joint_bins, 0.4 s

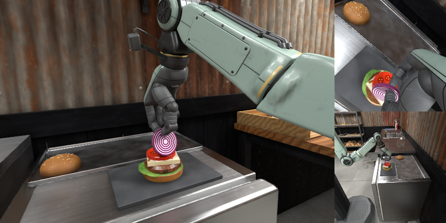R joints -10 6 120 -5 -107 11, 506 84 111, -30 1 -95, 95 -5 -30, 0, tips 22 43 128, 25 68 130, 8 53 81, -13 50 72. Torso joints 733. Camera 139 284 240, 86 -49 -16, -50 -86 -4

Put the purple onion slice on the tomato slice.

128 129 128 128 128 128 30 128 118 129 127 137 128 127 129 130 128 127 132 128
